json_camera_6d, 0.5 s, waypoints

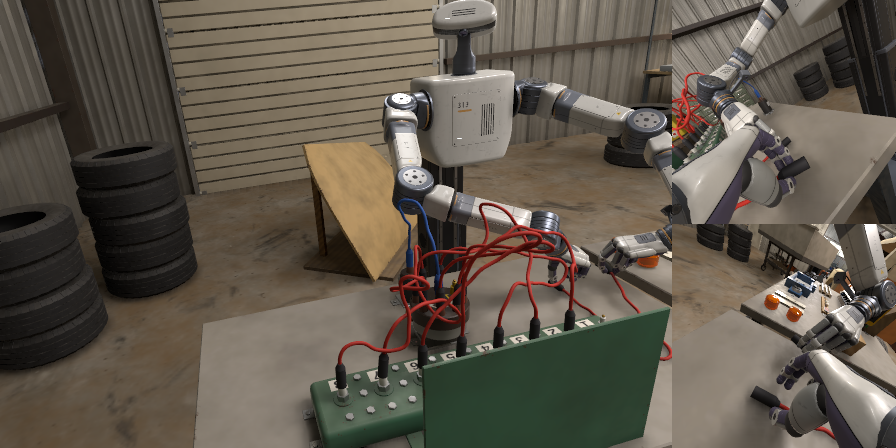R 603 144 1195, 9 82 56, 97 -21 14, 32, tips 15 23 125, 24 71 125, 6 71 126, -10 40 66, -22 39 59. L 731 118 1196, -24 78 58, 96 29 0, 13, tips 15 -33 124, 24 -61 125, 6 -61 125, -10 -43 56, -22 -42 51. Base. Camera 674, -9 -92 -37
{"right": {"position": [0.603, 0.144, 1.195], "rotation": [-0.235, -0.529, 0.816, 0.968, -0.208, 0.143], "gripper": 0.032, "thumb": [0.015, 0.023, 0.125], "index": [0.024, 0.071, 0.125], "middle": [0.006, 0.071, 0.126], "ring": [-0.010, 0.040, 0.066], "little": [-0.022, 0.039, 0.059]}, "left": {"position": [0.731, 0.118, 1.196], "rotation": [0.167, -0.552, 0.817, 0.957, 0.289, 0.000], "gripper": 0.013, "thumb": [0.015, -0.033, 0.124], "index": [0.024, -0.061, 0.125], "middle": [0.006, -0.061, 0.125], "ring": [-0.010, -0.043, 0.056], "little": [-0.022, -0.042, 0.051]}, "base": [0.000, 0.000, 0.000]}

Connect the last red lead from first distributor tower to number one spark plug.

{"right": {"position": [0.605, 0.167, 1.212], "rotation": [-0.245, -0.526, 0.814, 0.965, -0.212, 0.153], "gripper": 0.032, "thumb": [0.015, 0.023, 0.125], "index": [0.024, 0.071, 0.125], "middle": [0.006, 0.071, 0.126], "ring": [-0.010, 0.040, 0.065], "little": [-0.021, 0.039, 0.059]}, "left": {"position": [0.731, 0.118, 1.197], "rotation": [0.167, -0.551, 0.817, 0.957, 0.289, -0.001], "gripper": 0.000, "thumb": [0.017, -0.049, 0.119], "index": [0.022, -0.054, 0.123], "middle": [0.006, -0.052, 0.121], "ring": [-0.010, -0.042, 0.056], "little": [-0.022, -0.042, 0.051]}, "base": [0.000, 0.000, 0.000]}
